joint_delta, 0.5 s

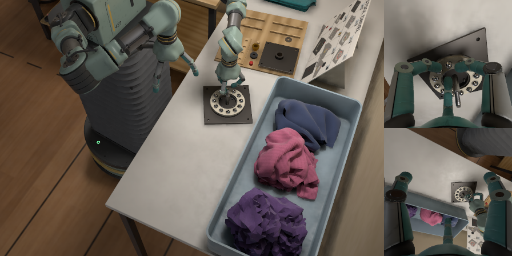R joints 116 38 -85 102 -114 133 110, 444 -182 1117, 0 0 -100, 0 100 0, 142, tips 0 -82 147, 71 41 147, -71 41 147. L joints 82 20 -90 88 -131 105 75, 528 69 828, 0 0 -100, 76 65 0, 28, tips 0 23 132, 19 -11 133, -19 -11 133. Torso joints 312. Base. Camera 987 -871 2110, -31 46 -83, 84 54 -2

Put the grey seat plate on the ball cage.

L578555509534547553451500t500500500i500501500m500501500 B500500500
